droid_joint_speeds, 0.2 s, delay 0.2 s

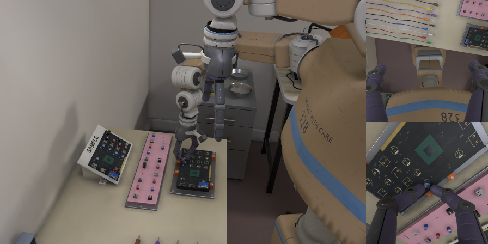R joints 75 55 -97 103 -72 -13 104, 335 -368 59, 0 0 -100, 84 54 0, 8, tips 0 -12 146, 0 13 147. L joints 158 -16 -133 74 -31 78 -72, 347 9 470, 0 0 -100, 0 -100 0, 126, tips 0 75 146, 0 -74 147. Torso joints 570. Base. Camera 493 626 848, -12 -83 -54, -99 11 6

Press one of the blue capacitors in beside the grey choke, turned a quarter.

[-0.01, -0.01, 0.00, -0.02, 0.01, 0.00, -0.01, 1.00, 0.000, 0.007, 0.000, 0.000, -0.012, 0.000, 0.00, 0.00, 0.00, 0.00, 0.00, 0.00, 0.00, 0.00, 0.000, 0.000, 0.000, 0.000, 0.000, 0.000, 0.000, 0.000, 0.000, 0.00]
